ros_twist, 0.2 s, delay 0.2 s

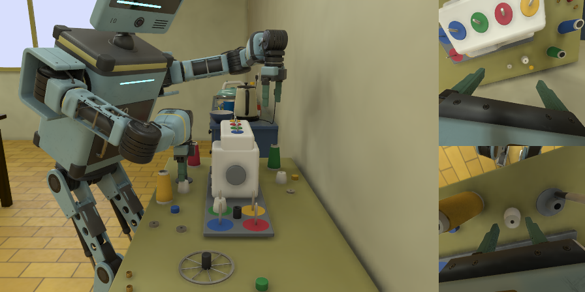R 293 69 65, 0 0 -100, -45 89 0, 56. L 558 251 336, 0 0 -100, 0 100 0, 110. Base. Camera 1002 -937 517, -47 84 -27, 87 49 0

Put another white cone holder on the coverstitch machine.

right_twist: {linear: {x: 0.000, y: -0.002, z: -0.055}, angular: {x: 0.00, y: 0.00, z: 0.00}}
right_gripper: {position: 0.056}
left_twist: {linear: {x: 0.000, y: 0.000, z: 0.000}, angular: {x: 0.00, y: 0.00, z: 0.00}}
left_gripper: {position: 0.110}
cmd_vel: {linear: {x: 0.000, y: 0.000}, angular: {z: 0.00}}
